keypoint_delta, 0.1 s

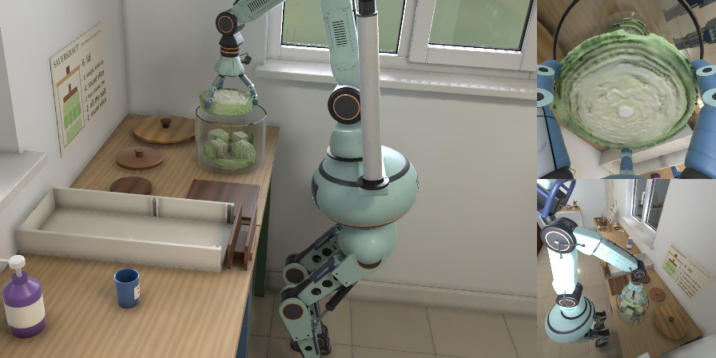R -92 714 1872, -1 100 0, 37 0 -93, 142, tips 0 -89 141, 77 43 142, -82 48 138. Base. Camera 924, 2 47 88, 100 -5 0

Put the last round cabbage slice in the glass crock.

R512498509500499502500501502t500529508i460477508m540474512
